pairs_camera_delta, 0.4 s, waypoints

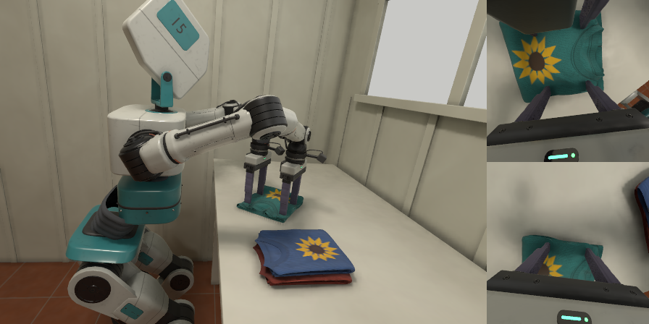R 160 156 945, -8 95 30, -51 22 -83, 90. L 41 127 1007, -9 95 28, -50 20 -84, 90. Base. Camera 434, 9 -95 -29

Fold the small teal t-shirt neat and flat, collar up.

R: position x=-21 y=+3 z=-12 rotation rx=-1.1 ry=+9.1 rz=+3.0 | L: position x=-8 y=-2 z=+7 rotation rx=-0.7 ry=+9.8 rz=+2.9 grip=+1 | base forward=+0 left=+0 turn_left=+0.0
